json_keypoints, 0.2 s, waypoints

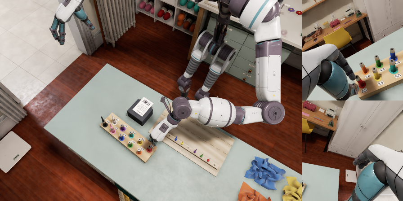R 750 -291 586, 0 0 -100, 98 -20 -1, 119, tips 21 -13 152, 30 130 154, 6 130 155. L 733 176 151, 9 -12 -99, -99 -14 -7, 1, tips 22 -42 152, 24 -73 154, 8 -54 90. Base. Camera 1027 415 1242, -35 -33 -87, -70 72 1
{"right": {"points": [750.5, -291.9, 706.1, 681.9, -277.5, 586.5, 818.0, -305.4, 585.8], "thumb": [21.4, -13.5, 151.9], "index": [29.9, 129.6, 153.6], "middle": [5.8, 130.3, 154.5]}, "left": {"points": [722.8, 190.3, 270.0, 722.8, 174.9, 150.5, 743.9, 177.9, 152.0], "thumb": [21.8, -42.0, 152.1], "index": [24.2, -73.4, 153.9], "middle": [8.5, -54.2, 89.8]}, "base": [0.0, 0.0, 0.000]}

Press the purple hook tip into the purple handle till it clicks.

{"right": {"points": [751.5, -291.6, 705.6, 682.8, -277.3, 586.0, 818.9, -305.3, 585.2], "thumb": [21.3, -13.4, 152.0], "middle": [5.7, 130.2, 154.5]}, "left": {"points": [682.9, 247.8, 260.1, 677.6, 232.0, 140.4, 705.5, 234.9, 142.1], "thumb": [21.7, -37.4, 153.6], "index": [23.5, -78.1, 155.4], "middle": [8.2, -54.3, 93.0]}}
